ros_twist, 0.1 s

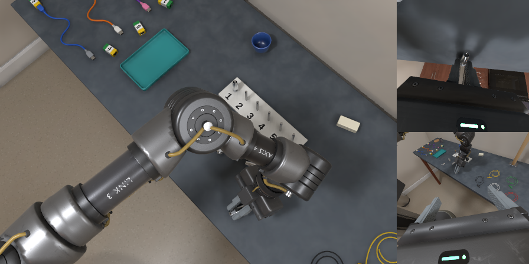R 497 -35 323, -4 86 -50, 100 8 5, 110. L 403 426 20, -56 -32 -76, 49 -87 1, 15. Camera 444 253 1038, -13 34 -93, 99 5 -12

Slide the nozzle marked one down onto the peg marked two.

right_twist: {linear: {x: 0.000, y: 0.000, z: 0.000}, angular: {x: 0.00, y: 0.00, z: 0.00}}
right_gripper: {position: 0.110}
left_twist: {linear: {x: 0.000, y: 0.000, z: 0.050}, angular: {x: 0.00, y: 0.00, z: 0.00}}
left_gripper: {position: 0.009}
